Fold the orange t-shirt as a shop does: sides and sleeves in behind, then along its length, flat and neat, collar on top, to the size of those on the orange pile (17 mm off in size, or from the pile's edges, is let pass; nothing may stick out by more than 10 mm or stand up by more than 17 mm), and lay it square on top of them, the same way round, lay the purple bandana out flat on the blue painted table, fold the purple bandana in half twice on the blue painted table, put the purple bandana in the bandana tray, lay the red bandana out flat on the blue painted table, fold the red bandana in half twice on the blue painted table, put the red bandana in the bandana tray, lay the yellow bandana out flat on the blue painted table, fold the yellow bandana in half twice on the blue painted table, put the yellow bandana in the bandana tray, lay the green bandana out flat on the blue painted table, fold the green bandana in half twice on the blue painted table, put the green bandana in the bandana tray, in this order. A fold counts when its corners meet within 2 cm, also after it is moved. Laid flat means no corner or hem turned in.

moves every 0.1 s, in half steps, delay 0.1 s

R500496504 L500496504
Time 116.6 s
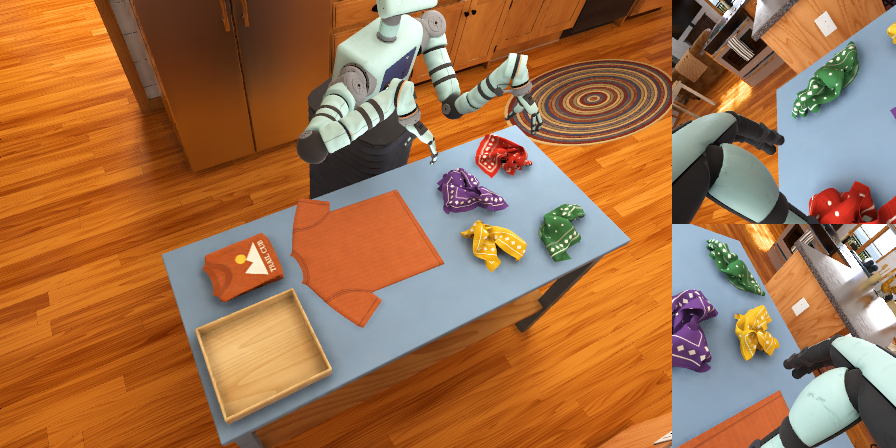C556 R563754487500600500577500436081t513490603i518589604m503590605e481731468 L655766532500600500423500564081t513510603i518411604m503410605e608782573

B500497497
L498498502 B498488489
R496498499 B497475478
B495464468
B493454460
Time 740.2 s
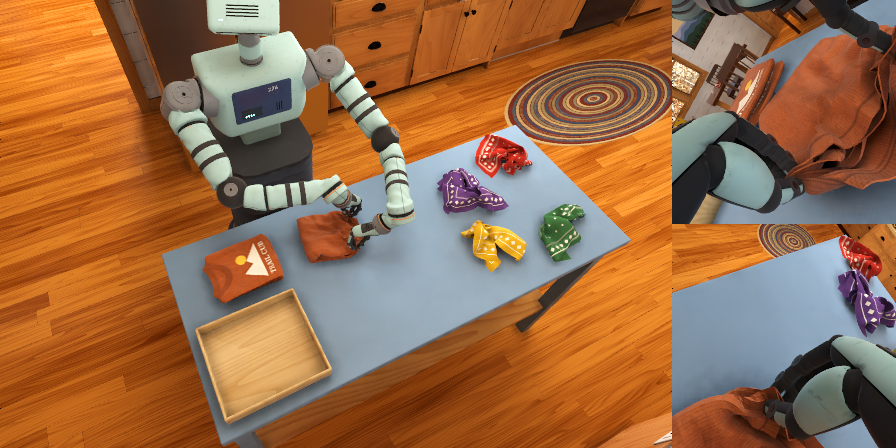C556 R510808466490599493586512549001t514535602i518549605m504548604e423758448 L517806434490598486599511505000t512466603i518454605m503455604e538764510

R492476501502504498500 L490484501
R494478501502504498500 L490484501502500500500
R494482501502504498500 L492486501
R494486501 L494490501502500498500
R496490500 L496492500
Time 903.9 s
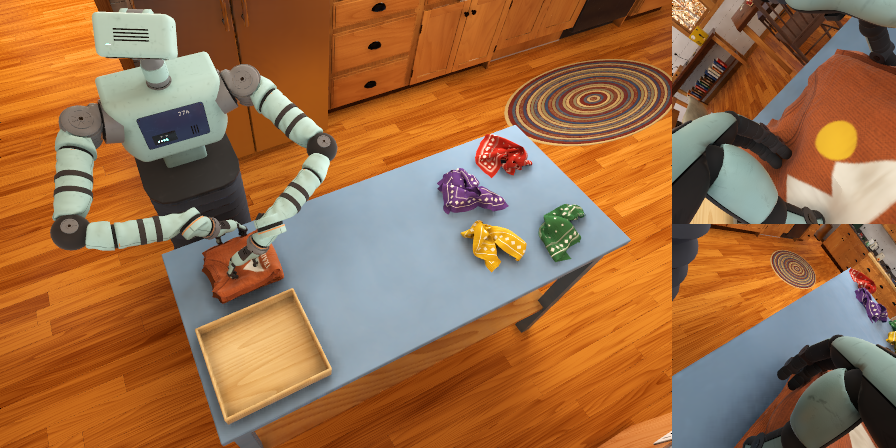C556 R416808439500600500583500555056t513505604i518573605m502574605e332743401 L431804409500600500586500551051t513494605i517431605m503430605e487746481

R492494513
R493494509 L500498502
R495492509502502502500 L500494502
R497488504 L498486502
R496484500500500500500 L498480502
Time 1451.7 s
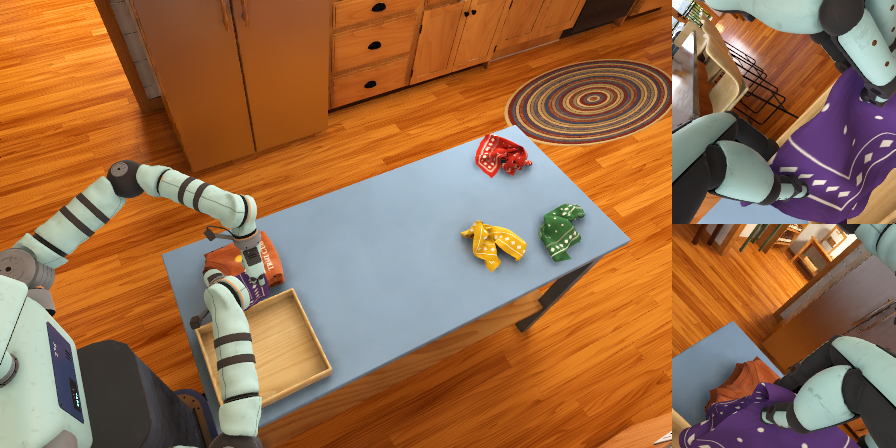C556 R427754366496600508453491588000t512531605i518543606m505543606e453723272 L448759378496600507453492588000t513468606i518456606m504456606e372713419

hold
hold
hold
hold
hold
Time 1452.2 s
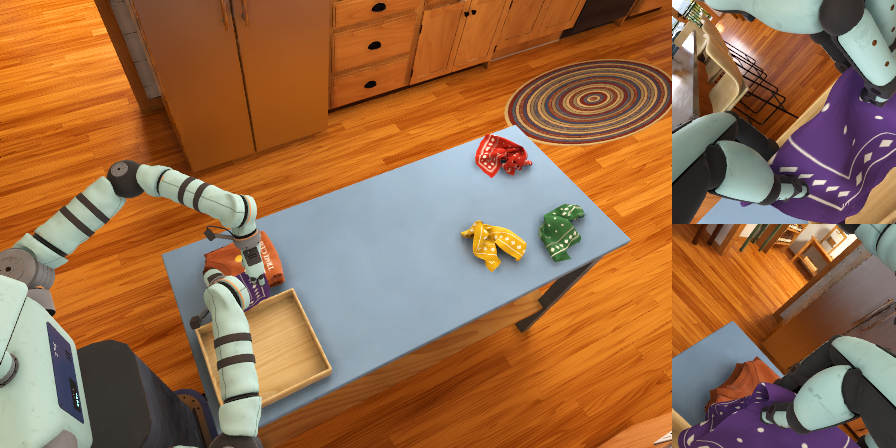C556 R427754366496600508453491588000t512531605i518543606m505543606e453723272 L448759378496600507453492588000t513468606i518456606m504456606e372713419

hold
hold
hold
R498500498 L498500496
R500506496 L500504496
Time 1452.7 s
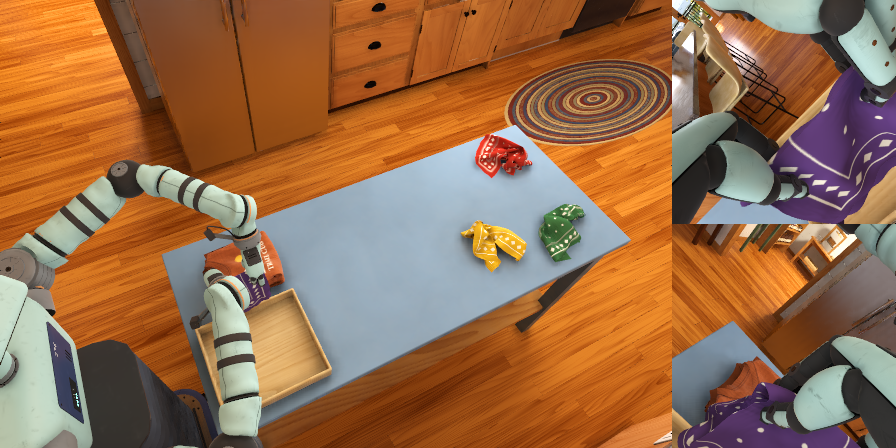C556 R427754366496600508453491588000t512531605i518543606m505543606e453723272 L448759378496600507453492588000t513468606i518456606m504456606e372713419

R500512496502500502500 L500510496502500502500
R500516496 L499516494
R501520494502502502500 L501522492504502501500
R501526492504502501500 L501526492
R501530492504502501500 L501528492504500501500
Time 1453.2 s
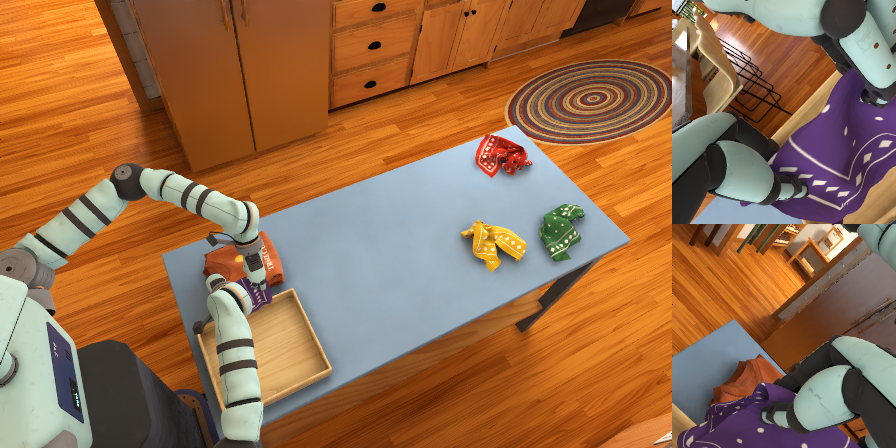C556 R427759366495599510454489588000t512531605i518543606m505543606e453726271 L448764377495599510454489588000t513468606i518456606m504456606e373715418

R501530492504502501500 L503528492504500501500
R501530492504502501500 L503530492506502501500
R501532492506502503500 L501532490506502503500
R501530490 L501530490506502503500
R503526490504502501500 L502526488506502501500
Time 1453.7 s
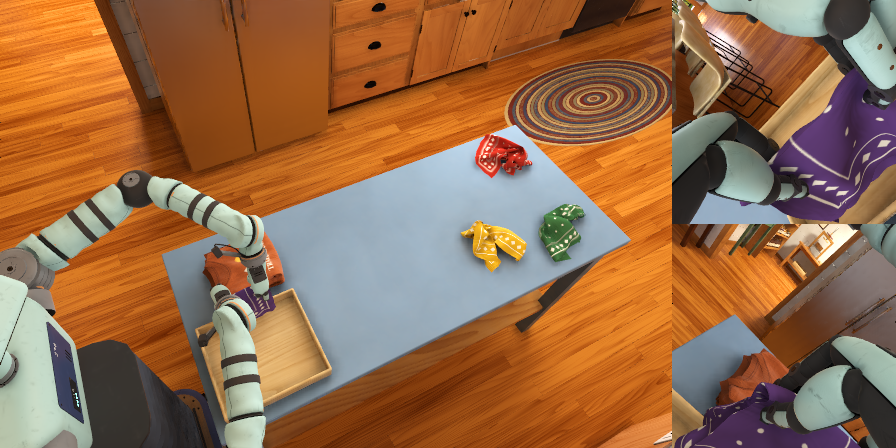C556 R428769364493599515456483588000t512531605i518543606m505543606e453734266 L449773375492599515456484588000t513468606i518456606m504456606e377719416

R503524492506502503500 L503522490506502501500
R501522492506502503500 L503520490506502503500
R501518490506500503500 L503518490506500503500
R502516488508500503500 L502514488508500503500
R504514487511500505500 L502512488510500503500
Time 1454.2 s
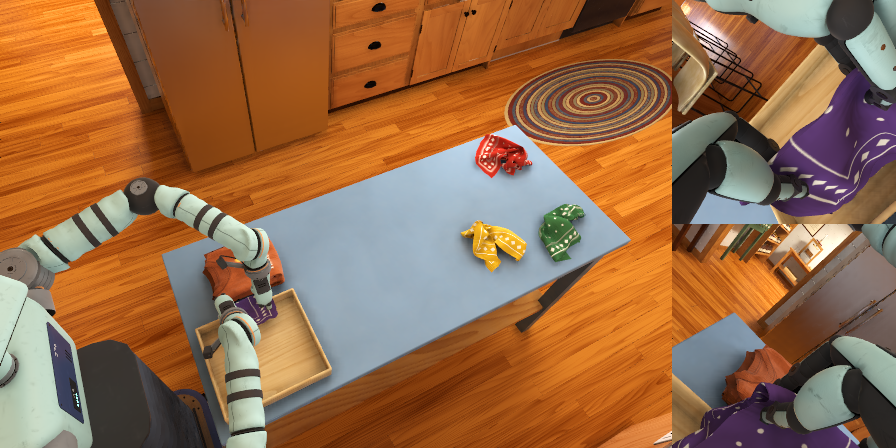C556 R429776362490597521457477587000t512531605i518543606m505543606e453742262 L451780372490597521457477587000t513468606i518456606m504456606e380721413

R504512485511500505500 L502512488511500505500
R502510488506500503500 L503510490509500505500
R501506492504500503500 L501506492
L500500498502500500500
hold
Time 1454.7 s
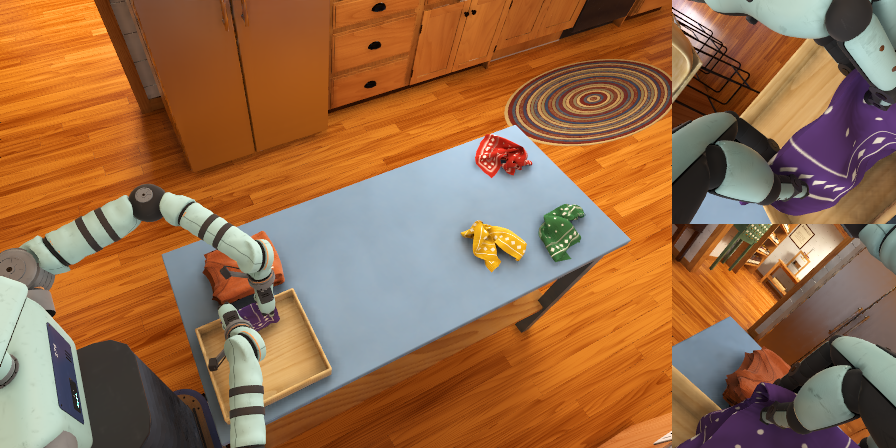C556 R431779359486595528459469586000t512531605i518543606m505543606e451748256 L452783370487595528458469586000t513468606i518456606m504456606e384721408

hold
L496496499
hold
hold
hold
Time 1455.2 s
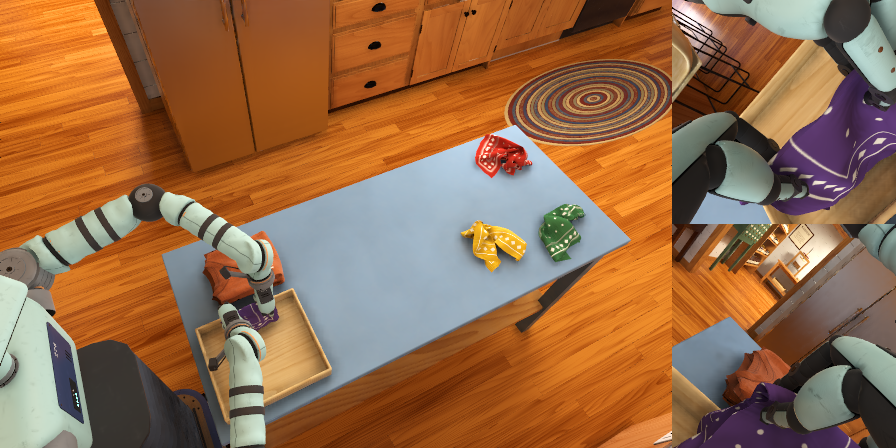C556 R431779359486595528459469586000t512531605i518543606m505543606e451748256 L452783370487595528458469586000t513468606i518456606m504456606e384721408

hold
hold
hold
hold
hold
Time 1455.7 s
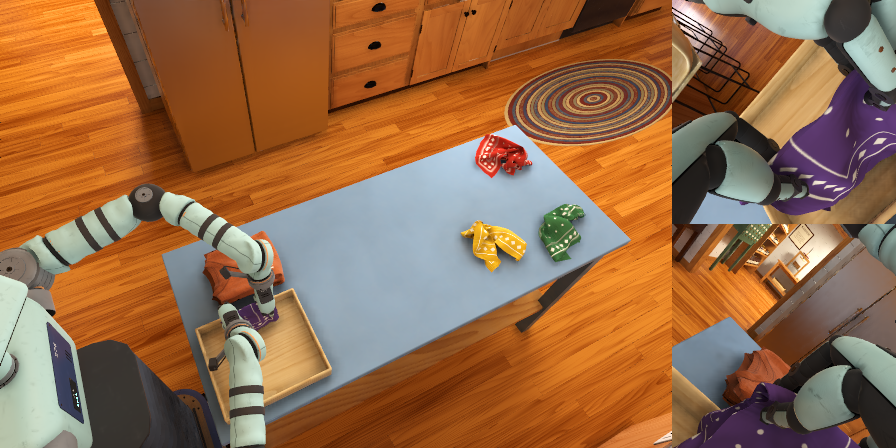C556 R431779359486595528459469586000t512531605i518543606m505543606e451748256 L452783370487595528458469586000t513468606i518456606m504456606e384721408

hold
hold
R498498496502500500500 L500498496
R499500494 L501500494502500502500
R503502490504500501500 L503500490504500503500e514492480
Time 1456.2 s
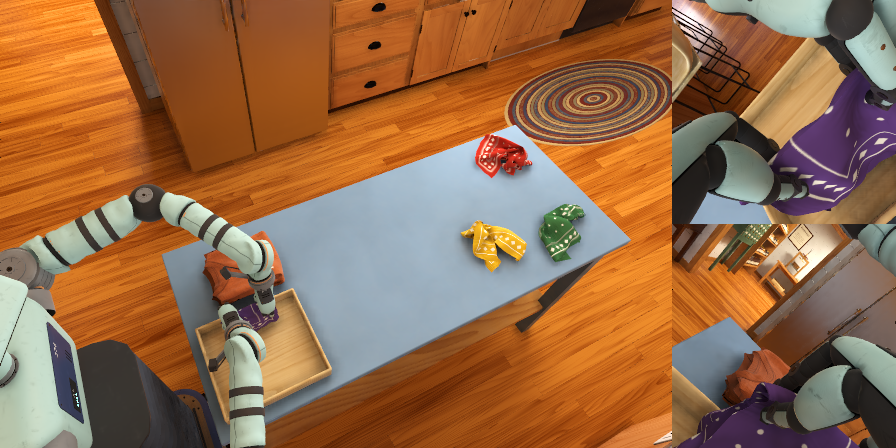C556 R431779359486595528459469585000t512531605i518543606m505543606e451749255 L452783370487595528458469585000t513468606i518456606m504456606e385721408

R506502483506500501500 L504500485504500501500e514494480
R507502479506500501500 L506502481506500501500
R509504479506500503500 L505502479506500503500
R509506477506500503500 L507504479506500503500
R509506477506500503500 L507504479506500503500
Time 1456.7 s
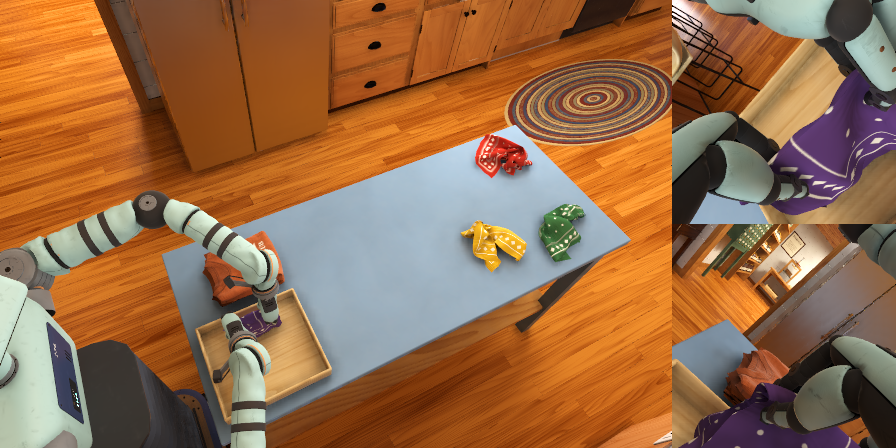C556 R433781354484593533459463584000t512531605i518543606m505543606e450752249 L454784365484593533459463584000t513468606i518456606m504456606e389720402

R507506477504498503500 L507504479506500501500
R507506479504498501500 L506504481504500501500
R508506481504500501500 L506506483504500501500
R506508481 L506508483
R506510481502500500500 L504508481502500500500
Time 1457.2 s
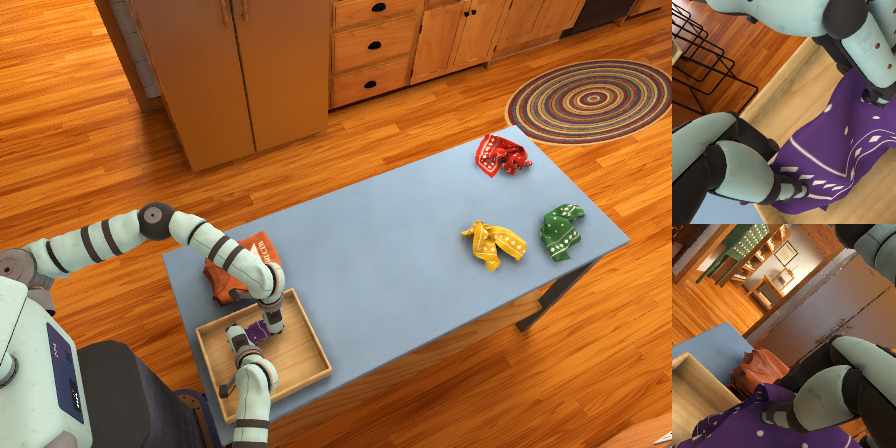C556 R436783348482591538460458582000t512531605i518543606m505543606e447756242 L457787360482591537460458582000t513468606i518456606m504456606e393721395

R507512479502500500500 L504510481502500502500
R507514479502500502500 L506512481502500502500
R508514481 L506512483502500500500
R506516483 L504512485
R506516483502500500500 L504512485
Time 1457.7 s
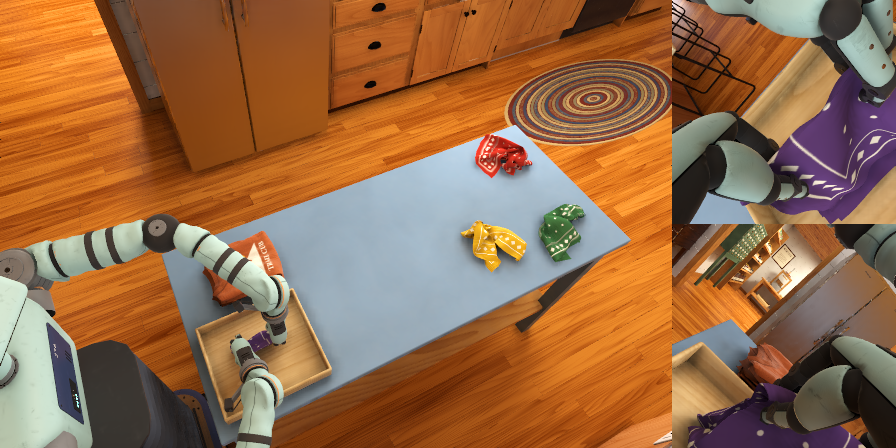C556 R439787343481590539460456581000t512531605i518543606m505543606e445760237 L459790355481590539461456581000t513468606i518456606m504456606e396724389

R506516483 L504514487
R506518483 L504516485
R506518485 L504516485
R504520485 L502518488
R504522485 L502518488
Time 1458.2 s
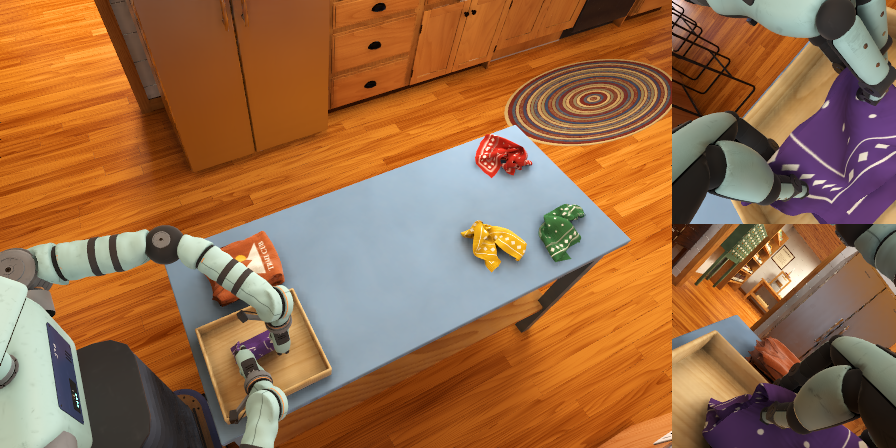C556 R441793338481590540460456580000t512531605i518543606m505543606e442763233 L461795351481590539461456581000t513468606i518456606m504456606e398728383

R504522487 L502518488
R503522490 L503520490
R503522490 L501520492
R503522490 L501520492
R503526492 L501520492
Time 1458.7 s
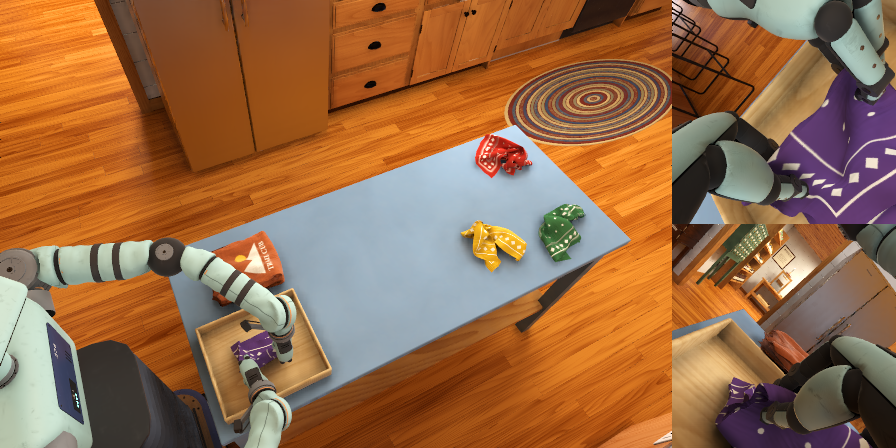C556 R443800334481590540460456580000t512531605i518543606m505543606e439766231 L463802348481590539461456581000t513468606i518456606m504456606e399733378

R501528492e494508501 L499522492
R501526492e496508500 L499524494
R501526492 L499524494
R501524494 L499520494
R500516496 L500512496
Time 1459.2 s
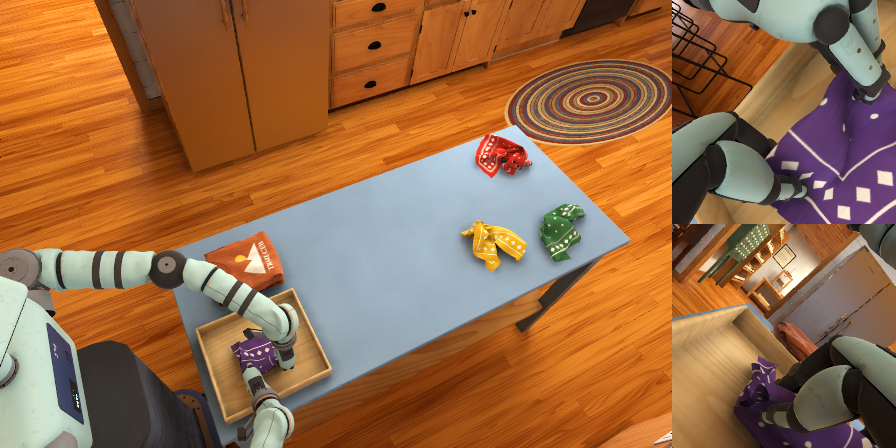C556 R444808332481590540460456580000t512531605i518543606m505543606e437770230 L464809345481590539461457581000t513468606i518456606m504456606e399739373

R498510498 L498508498
L496502500
R498500500
hold
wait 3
L494496503
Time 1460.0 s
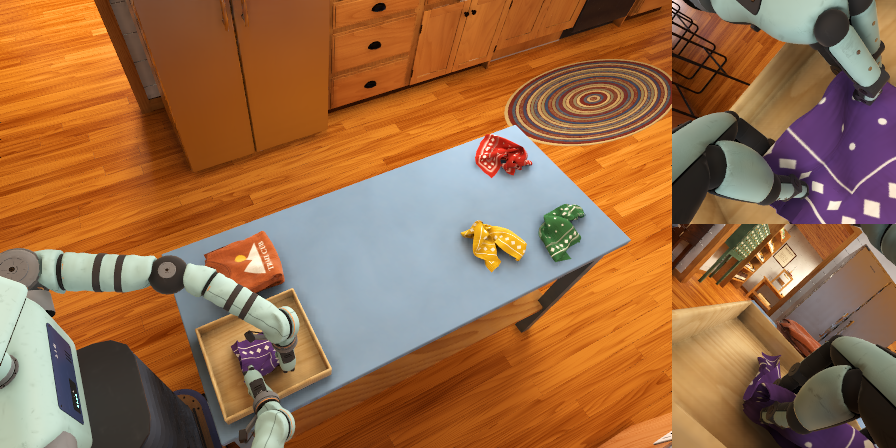C556 R444810331481590540460456580000t512531605i518543606m505543606e436771230 L464811345481590539461456581000t513468606i518456606m504456606e399741371

hold
hold
hold
R498498500496500499500
R498498500494500497500 L498496500496500499500
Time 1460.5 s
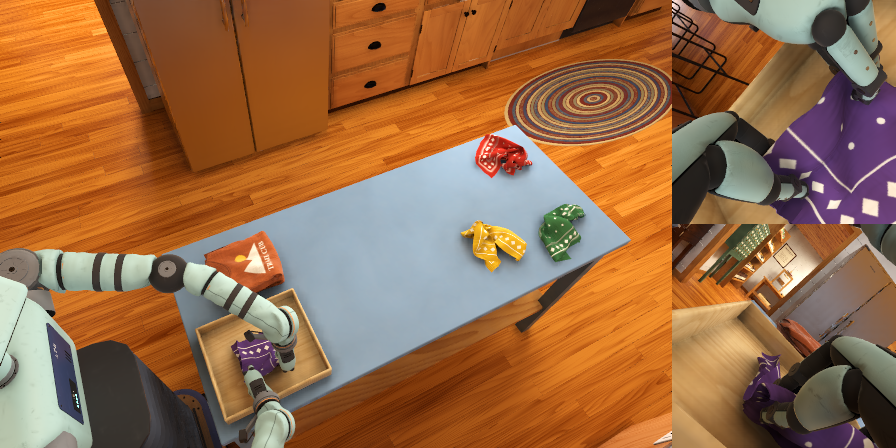C556 R444810331481590540460456581000t512531605i518543606m505543606e436771230 L464811345481590539461457581000t513468606i518456606m504456606e399740371

R498498498491500495500 L498496498491500495500
R500496496489500495500 L500496496489500493500
R500498496487500494500 L499496494487500494500e498500512
R500498496485500492500 L499496494485500494500
R500498496483500492500 L501496494483500492500
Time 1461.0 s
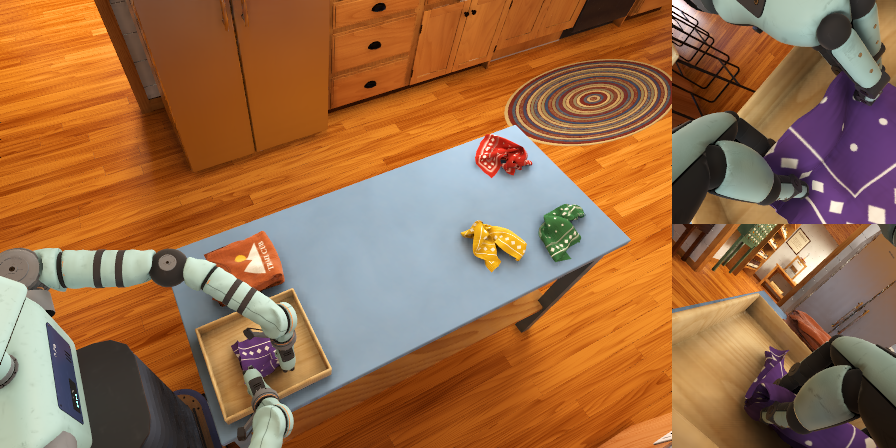C556 R445810330486594530458466584000t512531605i518543606m505543606e439767231 L464811344485594531459466585000t513468606i518456606m504456606e399740375

R501496496483500492500 L501498494485498492500
R501498496485500494500 L501498494487500492500
R501498496487500494500 L501498496487500494500
R500498496489500495500 L498498496489500495500
R498498498494500497500 L496498499494500497500
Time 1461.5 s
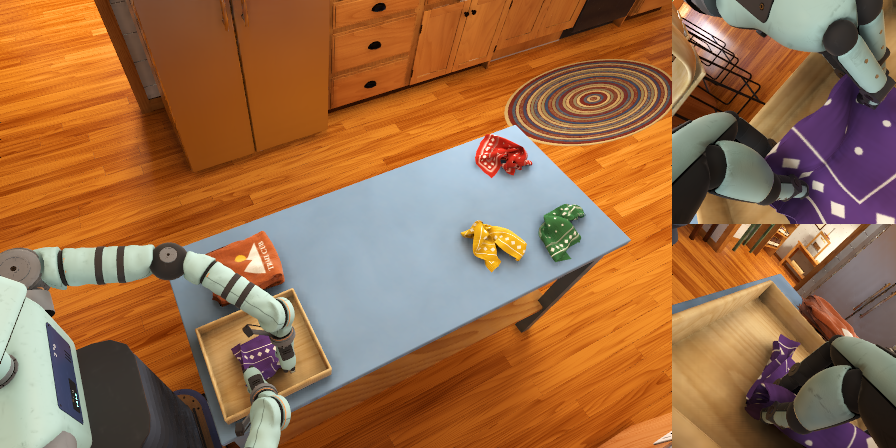C556 R446810328492598517457481588000t512531605i518543606m505543606e443761232 L466811341491598518457480588000t513468606i518456606m504457606e397742380

hold
L498496500
hold
hold
Rt503525490
Rt502518493i498490496m498495497 Lt501482493i498510496m499504498
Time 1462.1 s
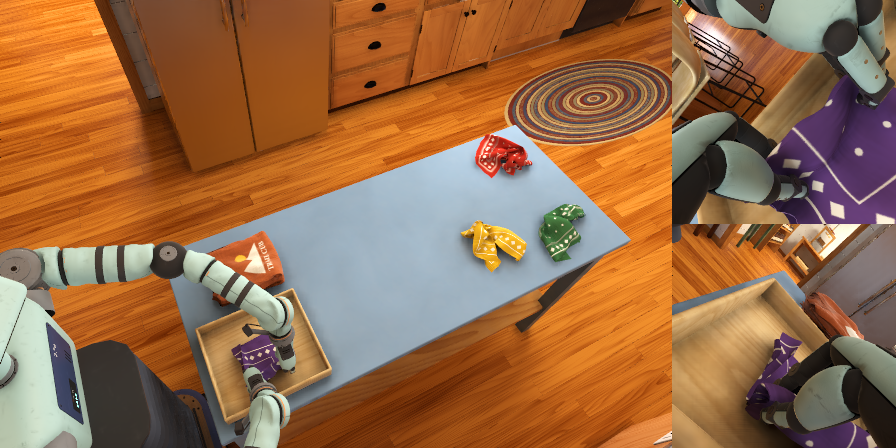C556 R446810328493599515457483589000t512531605i518543606m505543606e443760233 L466811341492598516457482588000t513468606i518456606m504456606e396743382

R496498500t501503498i500504500m499505499 Lt500497497i499498499m499495499
Rt501493499i500511500m498510500 Lt499507499i500490500m499490500
Rt501491499i501513500m500511499 Lt500509499i500487500m500488500
Rt501490500i500512499m499510500 Lt500511499i500488499m500490500
Rt500495500i500505499m500505500 Lt500506500i500495500m500496500
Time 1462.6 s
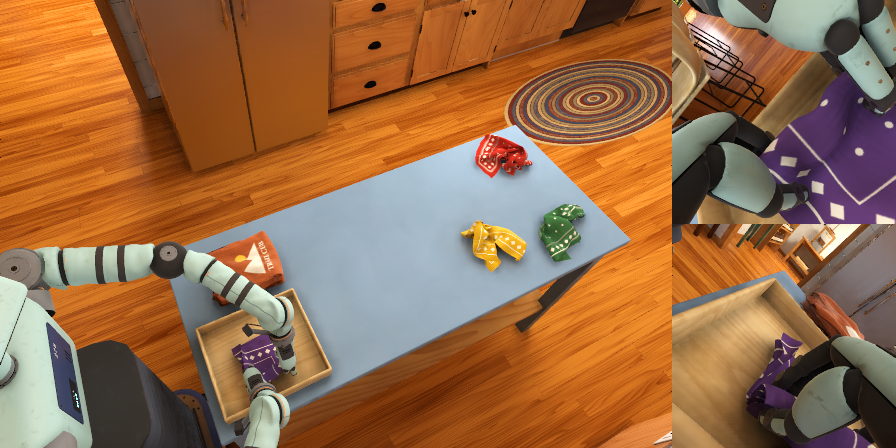C556 R446811328493599515457483589015t513526604i518554606m504553605e443760232 L466811341492598516457482588015t513474605i518446606m503446605e396743382

Rm500502500 Lt500502500
Ri500499500 Li500501500
hold
R496498502
L496496502
R496496502
hold
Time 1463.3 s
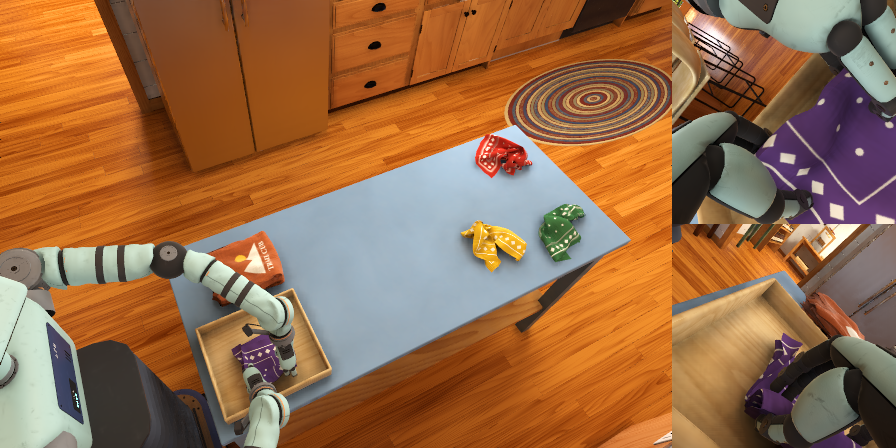C556 R446811328493599515457483589021t513522604i518556605m504556605e443760233 L466811341492598516457482588021t513477605i518444605m503444605e396743382

L494496501498500498500
R496492500 L496492500
R498488500498500500500 L496488500498500498500
R498482500496500499500 L496480500496500499500
R498476500494500497500 L496474500494500497500
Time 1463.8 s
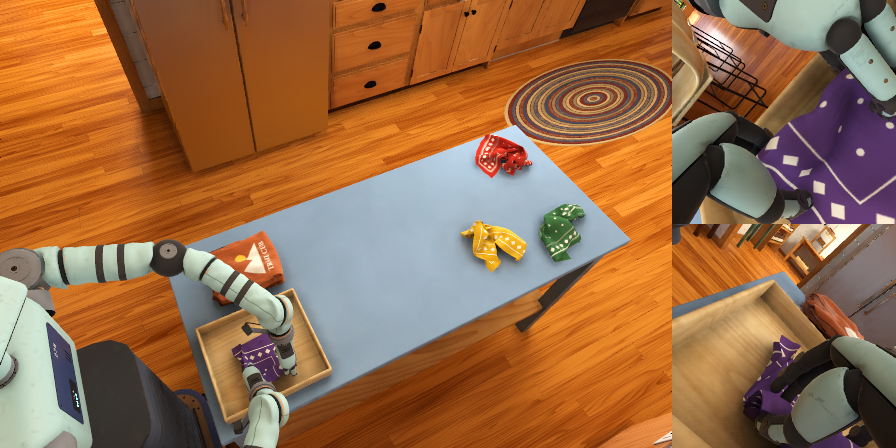C556 R446810328492599515457483589021t513522604i518556605m504556605e444759233 L466810341493599515457484589021t513477605i518444605m503444605e396742383

R498470500492500497500 L496470500492500497500
R498468498492500497500 L498468500492500497500
R498466498493500495500 L498466500493500495500
R498466500493500495500 L498468498493500495500
R498470500494500497500 L496470499492500497500
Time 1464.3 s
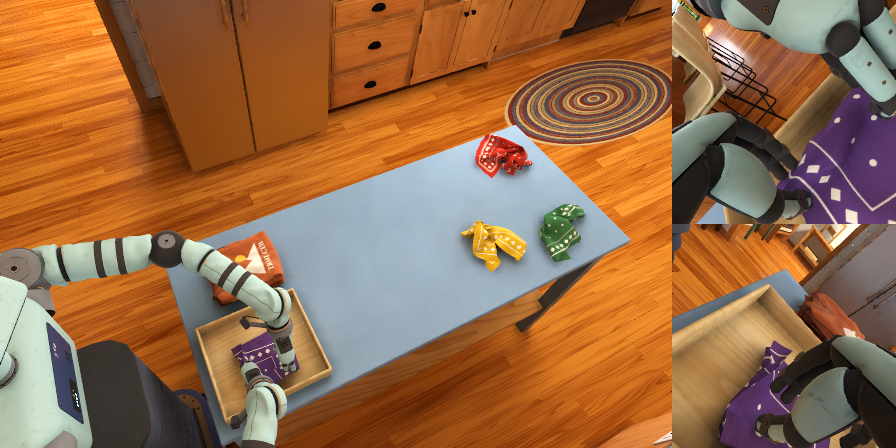C556 R446802328496600508456491590021t513523604i518556605m504556605e447752233 L466802341496600508456491589021t513477605i518444605m503444605e395740388

R498474498494500499500 L496474499494500499500e499490508
R498480500494500499500 L496480500496500499500e500490504
R498486500 L498486500
L498490500498500498500
hold
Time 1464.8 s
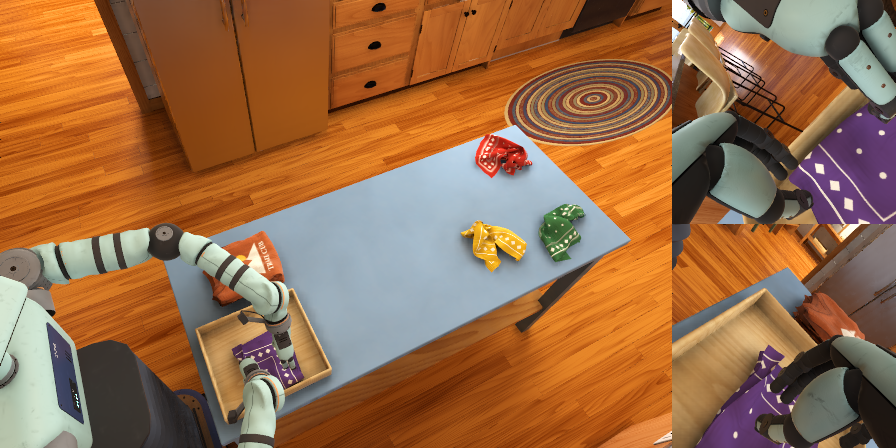C556 R446797327498600503456496590021t513523604i518556605m504556605e448747235 L466797341498600503456496590021t513477605i518444605m503444605e394737391

hold
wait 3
R496498502
hold
hold
hold
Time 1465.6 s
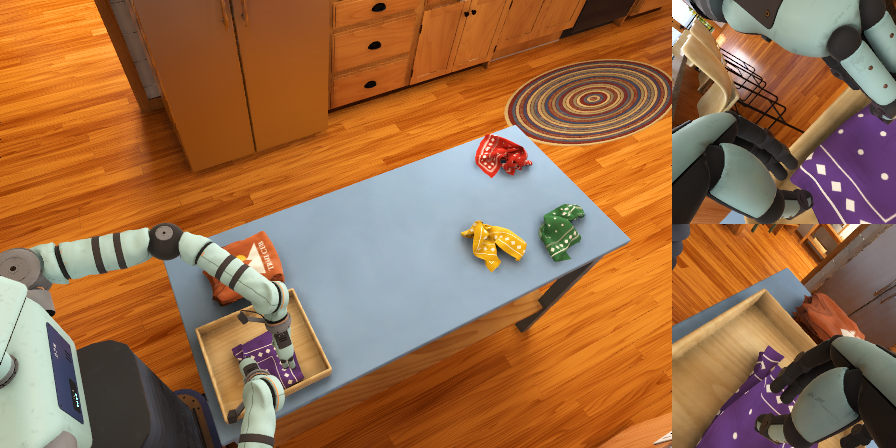C556 R446797328498600503456496590021t513523604i518556605m504556605e448747235 L466797340498600503456497590021t513477605i518444605m503444605e394737391

R498496502500502498500t500494500i500506500m500506500 L496498502500498500500
R498496502500504498500t500490500i500510500m500510500 L495498507500496498500
R500498502500508498500t500491500i500509500 L493498511498494498500
R502498502500512498500 L492500513498490498500
R506498501500516498500 L492502517498486496500
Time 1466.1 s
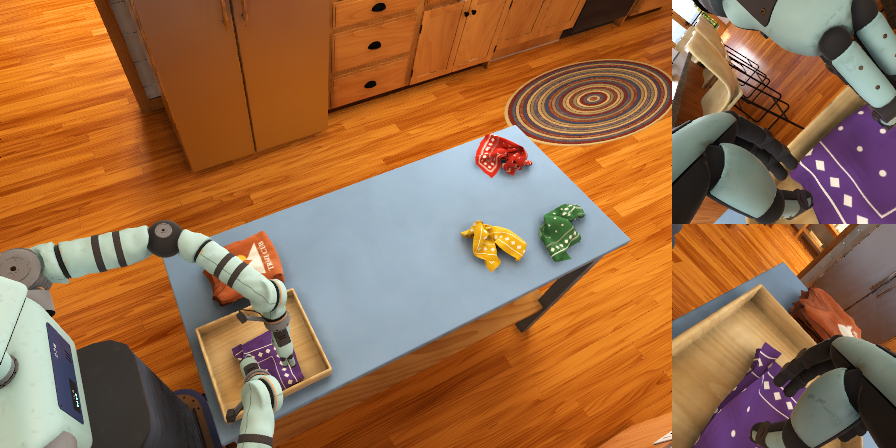C556 R447797328499600503461497592038t513514604i518565605m504565605e448747235 L466797342499600502453498588021t513477605i518444605m503444605e393737393

R508498501498520498500 L493502521496484497500
R508498503498524496500 L491502523496482497500
R510498503500526496500 L491502525495480495500
R510500503500528496500 L489504528495478495500
R512500502497532494500 L490504530495478495500
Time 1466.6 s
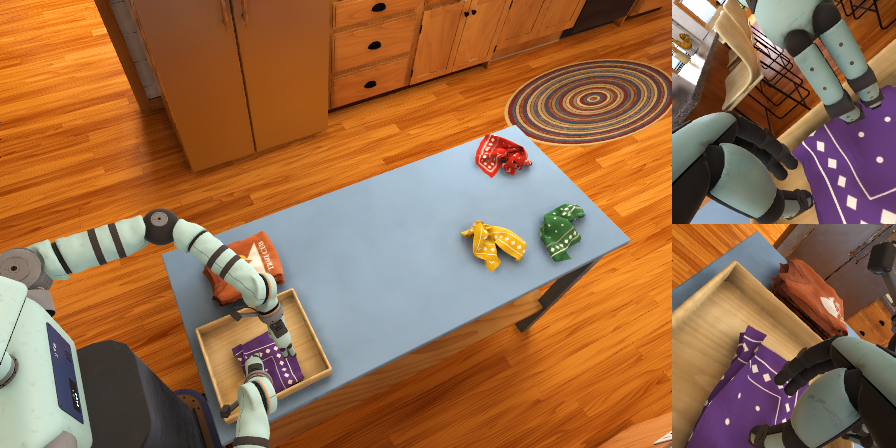C556 R450797328502600502481499598040t513513604i518566605m504566605e448746233 L465799348503600498438503578021t513477605i518444605m503444605e389736401

R513498504497534494500 L490504531495478495500
R515500504498534496500 L490506531495476495500e487482522
R514500502499534494500 L490508530495476495500
R514500502499536494500 L490506530495476495500
R517500504497538494500 L489506528496478497500
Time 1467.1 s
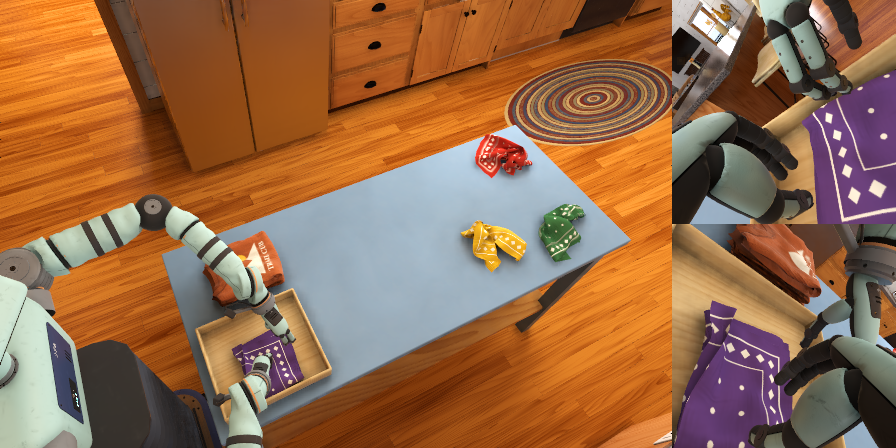C556 R455798329507600499514501599040t513513604i518566605m504566605e448746233 L463801356509599495422510562021t513477605i518444605m503444605e384731408

R517500504497538494500 L491508525496480497500
R517502504499538494500 L491508523495480495500
R514502502500536496500 L491506521498482496500
R514500502498536496500 L492508517498484496500
R514500502497536494500 L494508515498486496500
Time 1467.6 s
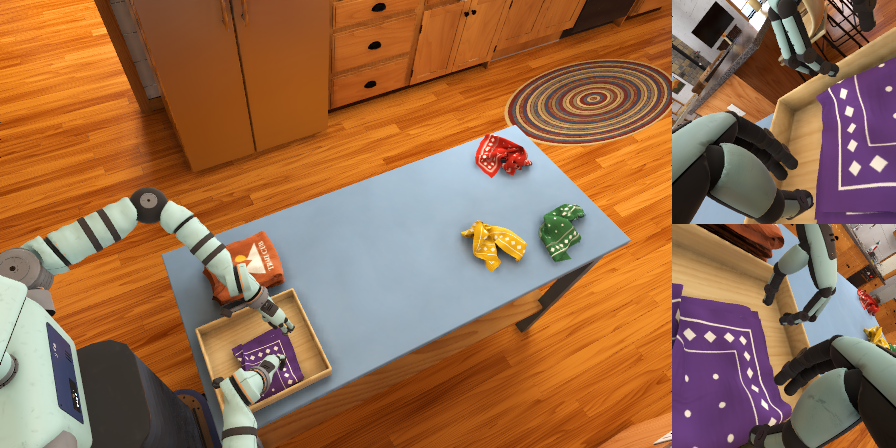C556 R460799330509599494548501588040t513513604i518566605m504566605e449749237 L461804363514599494413515546021t513477605i518444605m503444605e381730413

R514502502497534494500 L494506513498490498500
R514502502497530494500 L495506507498494498500
R514502502499528494500 L496508502
R512502501500528496500 L498510500
R510504501498524498500 L498510498
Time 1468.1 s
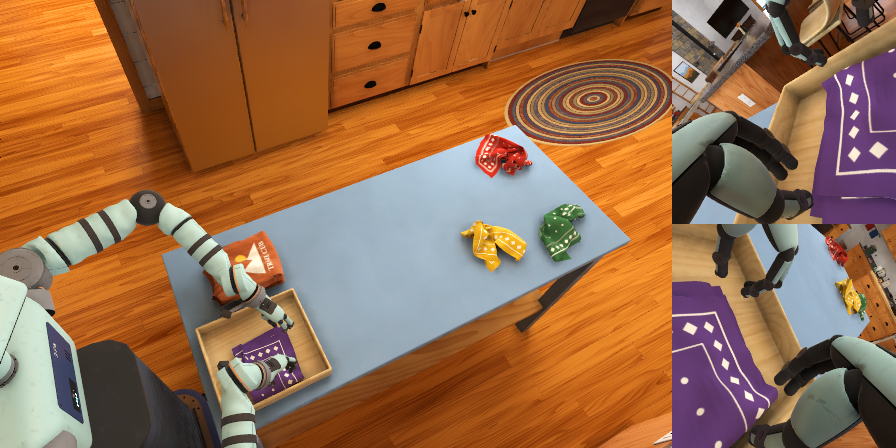C556 R465800330511599489572500569040t513513604i518566605m504566605e449752243 L461807365516598493410518540021t513477605i518444605m503444605e377736415

R508504501498520498500 L496510499
R506502499500518496500 L496512499
R504502498500514496500 L498512498
R502504498500508498500e501498510 L498510500
R502506498500504500500e503498508 L498508500
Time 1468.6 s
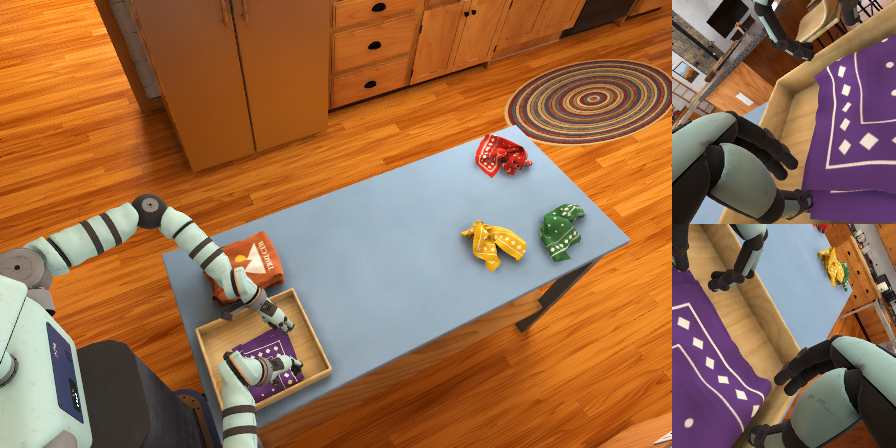C556 R467802330511598486583499556040t513513604i518566605m504566605e449754248 L461811365516598493410518540021t513477605i518444605m503444605e377739415

R502506498500502500500e500504504 L498506498
R500508498 L498504498
R498510498
R498516498
R498518498
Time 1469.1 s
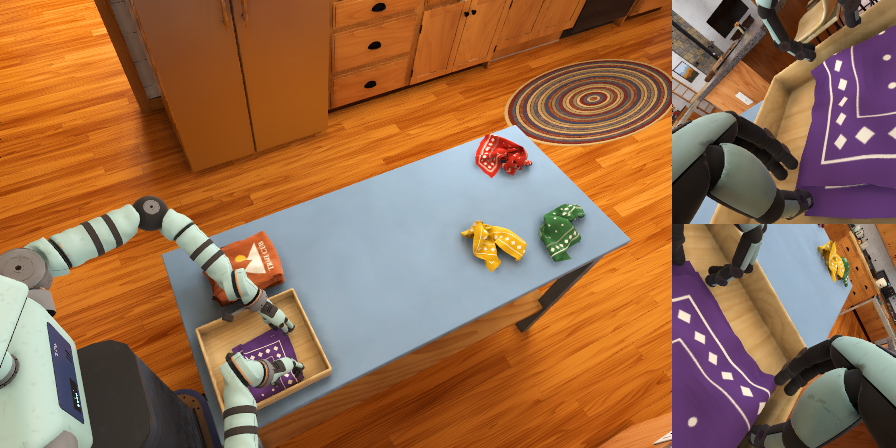C556 R468805330511598486584499555040t513513604i518566605m504566605e449755248 L461812365516598493410518540021t513477605i518444605m503444605e377741414

R498518496
R500518498
R500518498
R500516498
R498514498
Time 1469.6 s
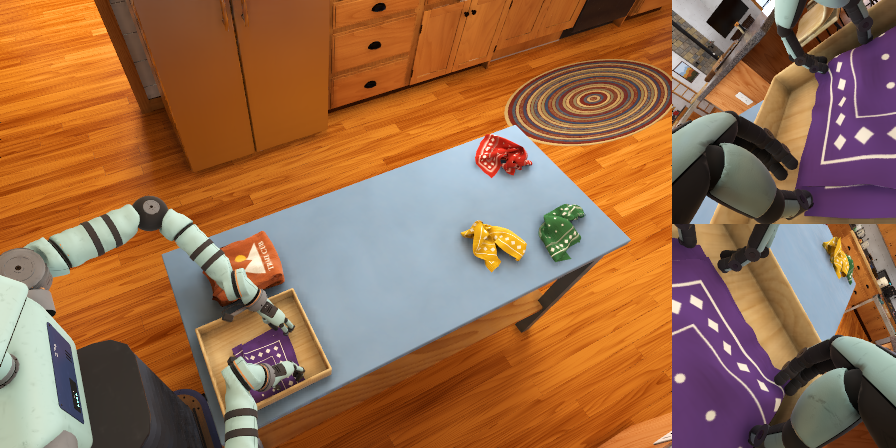C556 R468811329511598486584499555040t513513604i518566605m504566605e448758248 L461812365516598493410518540021t513477605i518444605m503444605e377741414

R498510498
R498506498
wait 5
L498498498
hold
hold
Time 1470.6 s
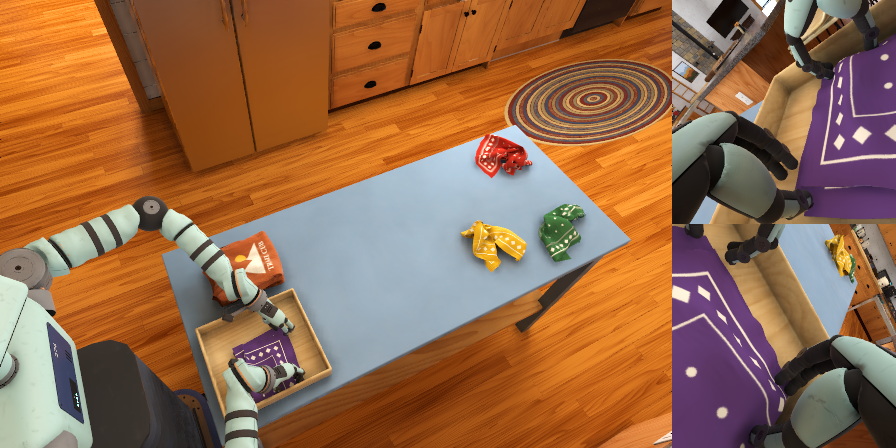C556 R468814329511598486584499555040t513513604i518566605m504566605e447759248 L461813365516598493410518540021t513477605i518444605m503444605e378741414

hold
R498500498
R500502498
R500502498
R498502498
R498502498
hold
